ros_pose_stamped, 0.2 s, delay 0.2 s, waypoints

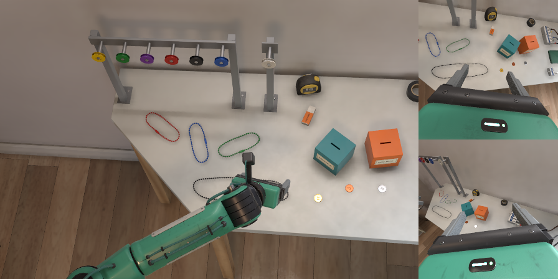R 571 -242 361, 78 49 -40, 55 -83 6, 110. L 549 260 230, 60 -23 -77, -23 -97 12, 90. Camera 6 217 1672, 40 12 -91, 10 -99 -9
right_pose: {position: {x: 0.5711, y: -0.2422, z: 0.3613}, orientation: {x: -0.795, y: -0.257, z: -0.532, w: 0.136}}
right_gripper: {position: 0.1100}
left_pose: {position: {x: 0.5487, y: 0.2595, z: 0.2298}, orientation: {x: 0.935, y: -0.089, z: 0.329, w: 0.093}}
left_gripper: {position: 0.0899}

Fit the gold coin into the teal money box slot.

right_pose: {position: {x: 0.5713, y: -0.2425, z: 0.3613}, orientation: {x: -0.795, y: -0.257, z: -0.533, w: 0.136}}
left_pose: {position: {x: 0.5637, y: 0.2217, z: 0.1982}, orientation: {x: 0.954, y: -0.111, z: 0.267, w: 0.076}}
left_gripper: {position: 0.0779}
